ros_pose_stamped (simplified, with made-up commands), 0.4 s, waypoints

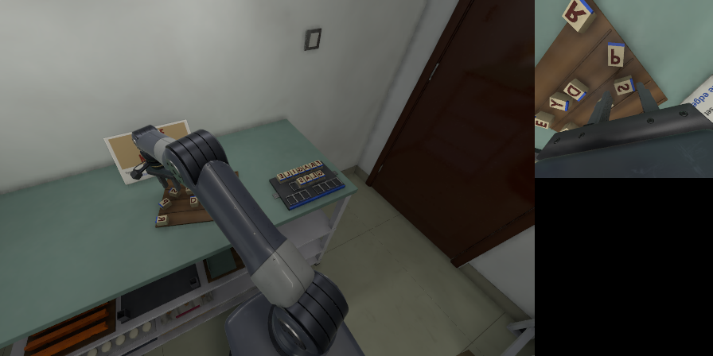R 652 212 911, 0 0 -100, 67 74 0, 46. Base. Head -26 47. Camera 13 119 1522, 61 -31 -73, -45 -90 0
pose: {position: {x: 0.6523, y: 0.2124, z: 0.9108}, orientation: {x: 0.361, y: 0.933, z: 0.001, w: 0.000}}
gripper: {position: 0.0461}
base: {forward: 0.0000, left: 0.0000, turn_left: 0.000}
head: {pan: -0.462, tilt: 0.815}

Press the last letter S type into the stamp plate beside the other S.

pose: {position: {x: 0.6542, y: 0.2141, z: 0.8845}, orientation: {x: 0.365, y: 0.931, z: 0.000, w: 0.004}}
head: {pan: -0.459, tilt: 0.815}
